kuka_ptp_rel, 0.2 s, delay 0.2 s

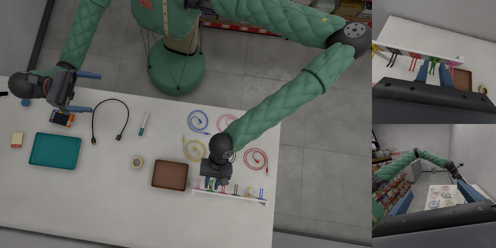R joints 55 19 -20 112 -68 74 -34, 659 2 1235, -22 97 -7, 96 23 18, 110. L joints -39 117 37 111 -112 52 -116, 831 477 1038, 68 12 -72, 17 -99 0, 26. Torso joints 547. Camera 764 357 1869, -16 -6 -99, -31 95 -1

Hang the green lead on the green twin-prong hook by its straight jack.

R: PTP_REL {A1 -0.09, A2 0.02, A3 -0.01, A4 0.06, A5 -0.02, A6 -0.01, A7 -0.05}
L: PTP_REL {A1 0.92, A2 -1.12, A3 0.50, A4 1.34, A5 0.09, A6 1.47, A7 -0.30}
SET_torso({t1 1.0})
